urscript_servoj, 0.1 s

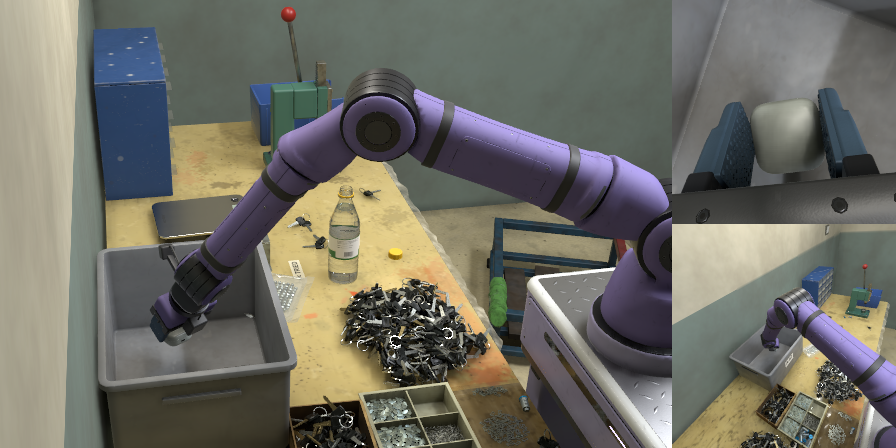R joints 17 65 -5 79 -66 21 -78, 956 -409 89, 28 -50 -82, -86 -50 1, 47. Camera 1005 962 1060, -21 -85 -49, -97 23 3
servoj([0.2966, 1.1398, -0.0838, 1.3852, -1.1483, 0.3579, -1.3699])
rq_move(128)

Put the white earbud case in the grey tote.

servoj([0.2666, 1.2204, -0.1364, 1.3410, -1.1747, 0.3163, -1.2974])
rq_move(154)
